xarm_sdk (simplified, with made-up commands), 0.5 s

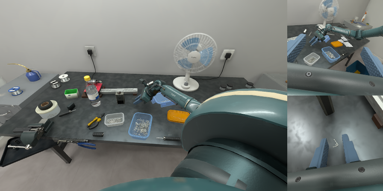R 562 -396 30, 56 43 -71, 61 -80 0, 28. L 473 97 371, -8 -99 -7, -99 7 7, 110. Camera 94 -56 561, 58 -50 -64, -66 -76 0
right.set_servo_cartesian([562.1, -395.7, 29.7, -180.0, -44.7, 37.3])
right.set_gripper_position(220)
left.set_servo_cartesian([473.0, 96.6, 371.1, 134.0, -84.2, -48.2])
left.set_gripper_position(850)

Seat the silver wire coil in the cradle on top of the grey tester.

right.set_servo_cartesian([564.0, -395.0, 13.0, -180.0, -44.7, 37.3])
left.set_servo_cartesian([472.9, 96.5, 371.1, 134.1, -84.2, -48.3])
